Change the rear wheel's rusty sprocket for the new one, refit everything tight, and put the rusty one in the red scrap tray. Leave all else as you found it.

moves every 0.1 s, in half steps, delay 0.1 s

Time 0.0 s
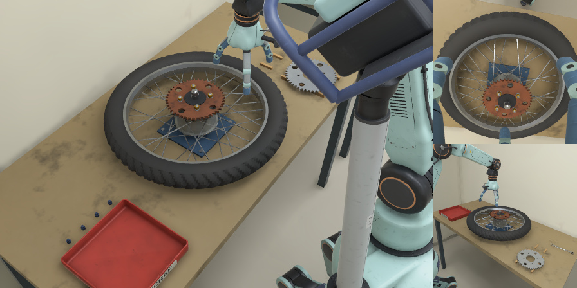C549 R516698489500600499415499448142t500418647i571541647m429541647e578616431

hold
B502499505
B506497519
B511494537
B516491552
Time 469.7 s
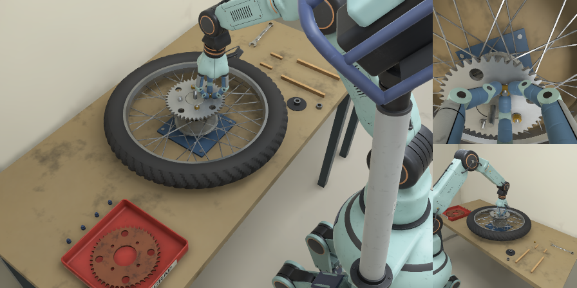C549 R493735506491600498508499400010t500487647i512507646m489506647e556630458

R500502500500508500500m508495495
R500502500496546501500t500507497
R500502500492586501500i492495496
R500502500490606499500
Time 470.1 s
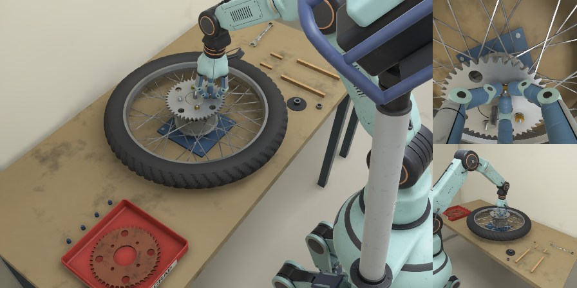C549 R493736506491600499493498400008t500488646i511506646m490506646e556630458

R500504498490608499500
R500504498490610499500i490495495
R500504498488612500500
R500504498488610500500
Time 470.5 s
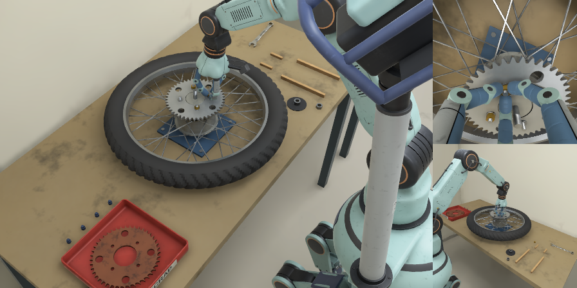C549 R494735507490600499423492436009t500488646i512506646m490507646e556629458

R500504498488610500500
R498504498490610499500
R498504498490608499500
R498504498490610501500
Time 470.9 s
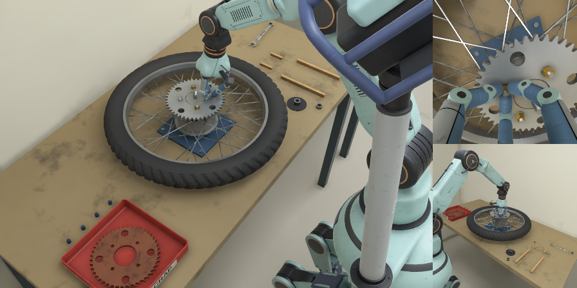C549 R494735507491600499401491513008t500489646i512506646m490507646e556630458

R498504498488612502500
R498504498488610502500i489496495m507494496
R498504500490610499500
R498504500490610499500
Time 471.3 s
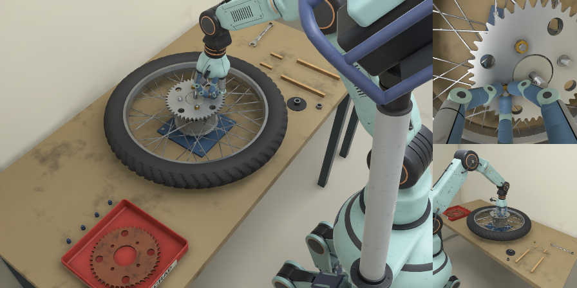C549 R494736506491600499443496582008t500489646i511506646m490507646e556629458

R498504500490602501500
R498504500494564501500
R498504498498524500500
hold
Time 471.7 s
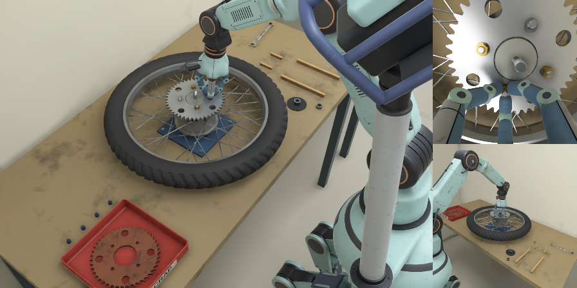C549 R494736506491600499507502600008t500488646i511506646m490507646e556630458

hold
R498504500496542501500t501508497i488495493m508492495
R498504500492586499500t501513493i482491488m514489490
R498504500490602499500t501514493i481491488m515487490
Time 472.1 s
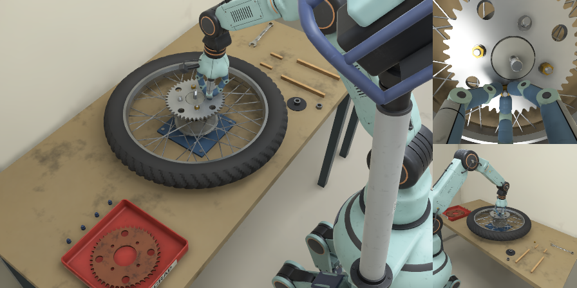C549 R494736506491600499521503598008t500488646i511506646m491507646e556629458

R498502500490602501500i481491488
R498502500490604501500t501514493
R498502500492596499500
R498502500494562499500
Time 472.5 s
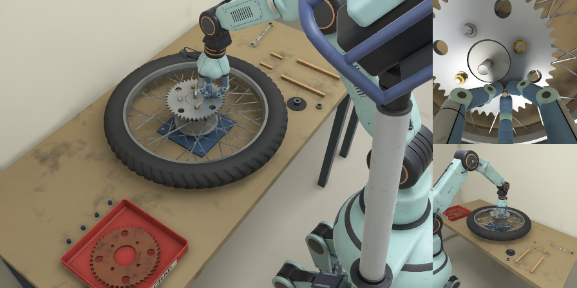C549 R494736506490600499583509555008t500488646i511504646m491507645e556630458

Rt501514492i479495487m512485490
hold
R498502500500502500500
Rt501514492i478496488m511483490
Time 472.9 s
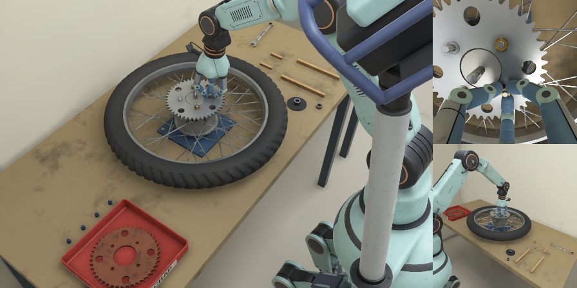C549 R494736506491600498595509531008t500488646i512503645m492509645e556630458

hold
Rt501511495i483497492m510490493
Rt500504498i494499497m503495498
Rt500499500i501500500m499500500
Rt500497500i503501500m497501500
Rt500497500i503502500m497501500
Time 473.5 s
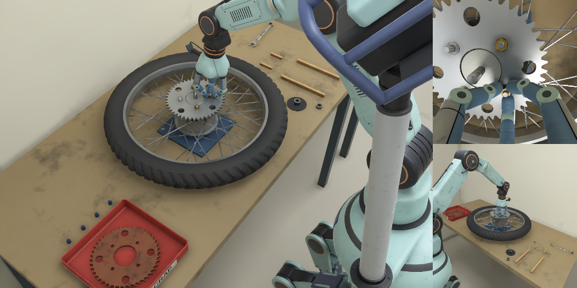C549 R493736506491600498595509530011t500487647i513504646m492510645e556630458

R500504500
hold
Rt500499500m498500501
R500502500m497500501
hold
Ri502502501
Rm497501501
hold
R500498500i503502501m496501502
R500476500
R503452504500496500500i501500500
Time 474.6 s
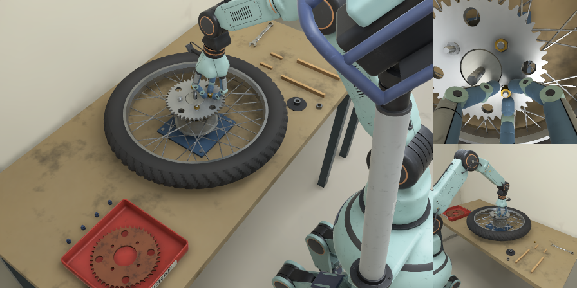C549 R493736506491600499595509530017t500484646i516506646m489511645e556630458

R511448519502480500500t500499500i499501500m499499500
R521460540504460499500m499498500
R528476559506434499500t500499500i499502501m499498500
R536492572508412499500t500499500m499498500
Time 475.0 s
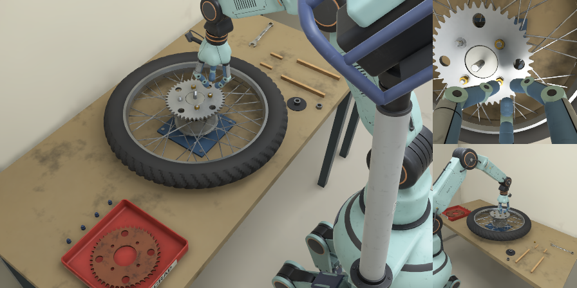C549 R496726510491600499589509545019t500483646i516507646m486511646e559627458

R538500576508402497500m499499500
R538500576508400497500
R538500578508398499500
R538500578508398499500
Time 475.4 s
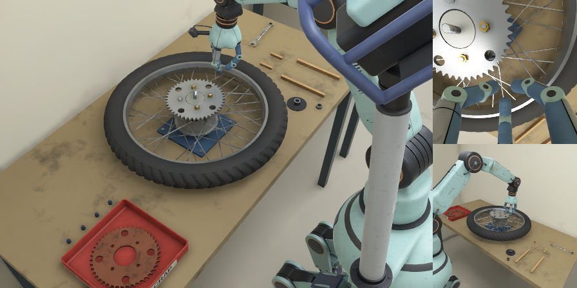C549 R503725527493600498539504592020t500482646i516508647m485509646e560632465

R538500576508400497500
R538500576508400497500
R538502576508398497500
R538502576506398497500
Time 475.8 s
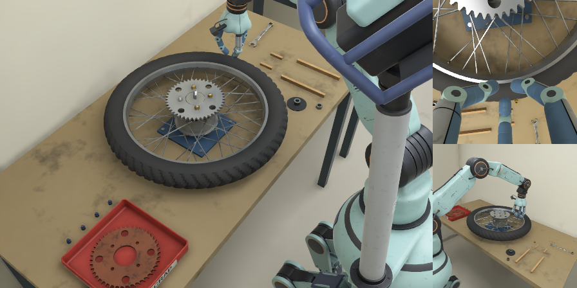C549 R512724544494600499464499593020t500482646i516508647m485509646e561638474

R538508574506396497500
R536518572506396497500
R533536564504396497500
R528552557504394497500
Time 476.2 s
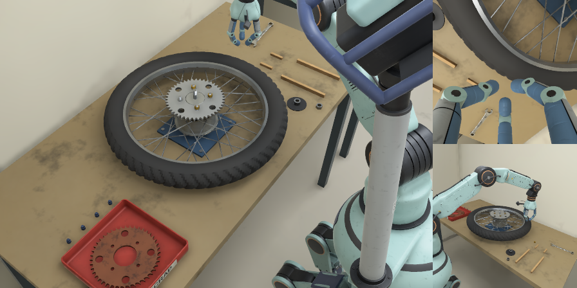C549 R520726560496600499409497540020t500482646i516508647m485509646e562649485

R522564547504390497500
R517570536504388497500
R514570528504388497500
R511564525504388497500
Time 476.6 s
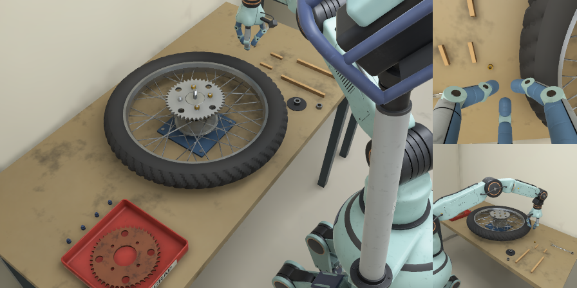C549 R525740571498600499408498460020t500482646i516508647m485509646e563662494

R511556521502390498500
R509550519502396498500
R508544517502420498500
R508538515502450500500
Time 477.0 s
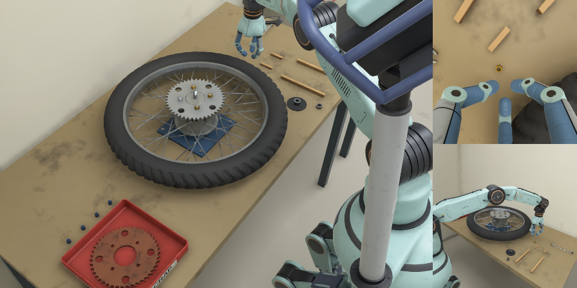C549 R527753576500600500467499406020t500482646i516508647m485509646e562672498

R505534509500476500500
R503528506
R501516504
hold
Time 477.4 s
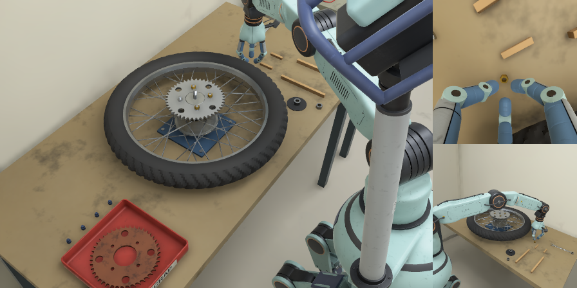C549 R529760578500600500490500400020t500482646i516508647m485509646e563679501

hold
hold
R500512500
R500522500500502500500
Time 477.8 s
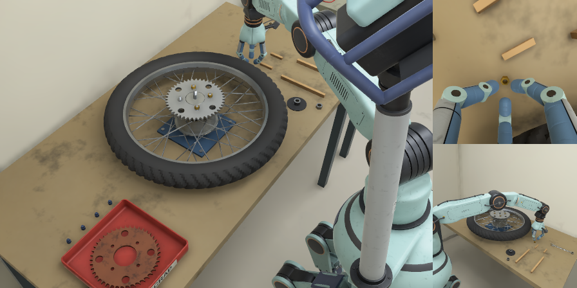C549 R529761578500600500490500401020t500482646i516508647m485509646e563679501

R500526500
R500526500
R502524498
R500516500
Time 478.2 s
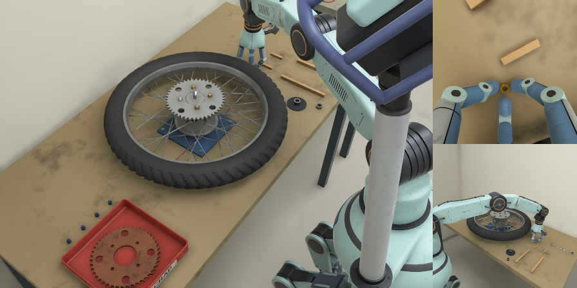C549 R529767578500600500489500401020t500482646i516508647m485509646e562682501

R500506500
R500504500i499500500
hold
Ri500501500
Rt500505500i495498500m504498500
